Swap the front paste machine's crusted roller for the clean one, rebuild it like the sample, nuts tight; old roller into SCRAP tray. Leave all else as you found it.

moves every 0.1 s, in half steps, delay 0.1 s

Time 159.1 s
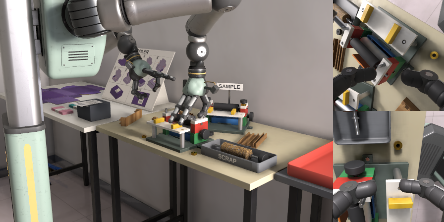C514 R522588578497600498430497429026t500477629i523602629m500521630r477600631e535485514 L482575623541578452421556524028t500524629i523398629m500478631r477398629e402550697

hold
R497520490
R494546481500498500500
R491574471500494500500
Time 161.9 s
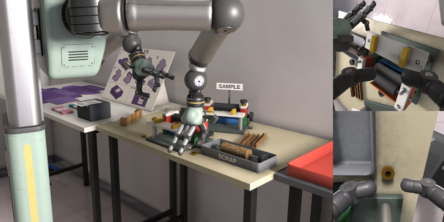C514 R520611571497600497434496425028t500477629i523603629m500522630r477600631e536499512 L483573609532577444440562551028t500524629i523398629m500478631r477398629e416546698

L492496450511542486500e563472499
L487498453513544485500e566466499
L485502459515544486500e566458499
L482506464518548486500e568448498
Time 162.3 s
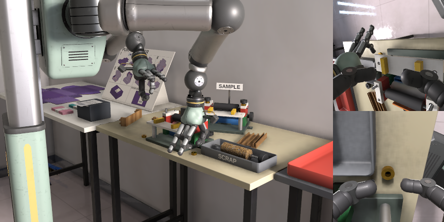C514 R520611571497600497434496425028t500477629i523603629m500522630r477600631e536499512 L482572599522579443467561572028t500524629i523398629m500478631r477398629e430540698

L480512473520548487500e565444496
L479516485521546488500e559442494
L479520495521546488500e554434495
L481524506523544489500e550430492
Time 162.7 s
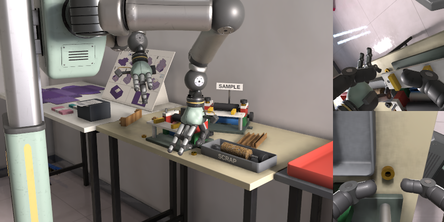C514 R520611571497600497434496425028t500477629i523603629m500522630r477600631e536499512 L477576594510586449501551586028t500524629i523398629m500478631r477398629e444528697

L483524517526542492500e548430488
L484524528528540493500e544424488
L488526536528536493500e536424489
L491522543524532495500e525432486
